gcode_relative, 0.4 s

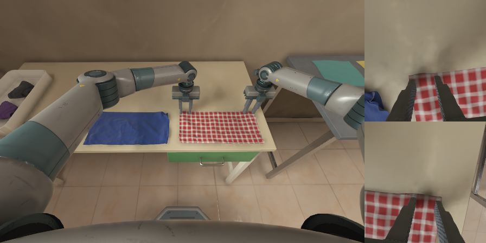R 671 -366 820, -1 0 -100, 0 -100 0, 36. L 671 -17 820, 0 0 -100, 0 -100 0, 36. Base. Head 0 55. Camera 130 -2 1501, 57 0 -82, 0 -100 0

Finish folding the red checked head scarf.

T1 G91 G1 X0.2 Y0.4 Z-1.9
T2 G91 G1 X0.2 Y0.2 Z-2.7
